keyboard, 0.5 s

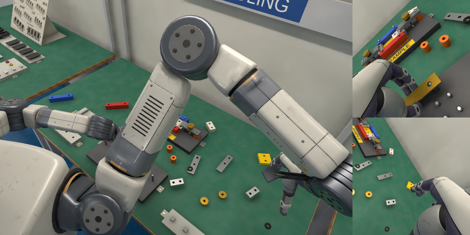R 268 508 291, 0 100 0, 13 0 99, 96, tips 15 -12 123, 23 106 124, 6 106 125, -10 40 66, -21 39 60. L -137 771 587, 1 100 0, -70 0 -72, 18, tips 15 -31 123, 23 -64 125, 6 -63 125, -10 -43 56, -22 -42 51. Base. Camera 832, 3 70 71, 100 -4 0

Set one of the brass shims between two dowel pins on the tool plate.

L> d4 w3 q6 x15
